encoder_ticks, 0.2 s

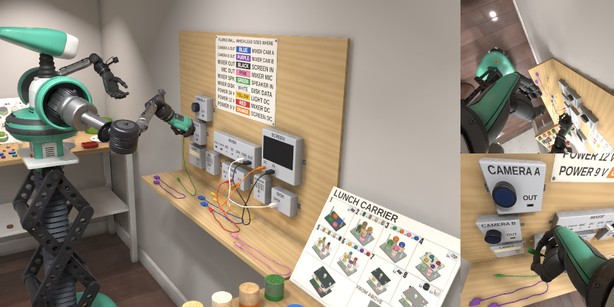R joints 51 64 -51 125 41 -70 98, 504 -184 261, 27 45 -85, 87 -50 1, 0, tips 17 36 106, 19 56 109, 6 45 62, -10 43 56, -22 42 51. L joints -21 84 44 120 117 -75 134, 406 253 408, 35 -91 -21, -10 -25 96, 20, tips 15 -29 124, 21 -64 125, 4 -65 125, -12 -65 122, -28 -67 109. Torso joints 389. Base. Camera -354 -1934 737, 51 82 -28, 85 -53 1
2623,2779,1471,3470,2511,1257,3161,0,17,36,106,19,56,109,6,45,62,-10,43,56,-22,42,51,1805,2998,2544,3413,3380,1194,3571,20,15,-29,124,21,-64,125,4,-65,125,-12,-65,122,-28,-67,109,389,0,0,2048

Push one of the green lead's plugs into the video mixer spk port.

2601,2830,1491,3490,2479,1221,3235,0,21,58,92,24,35,92,7,44,63,-10,43,56,-21,42,51,1805,2999,2544,3412,3380,1194,3571,20,15,-29,124,21,-64,125,4,-65,125,-12,-65,122,-28,-67,109,389,0,0,2048
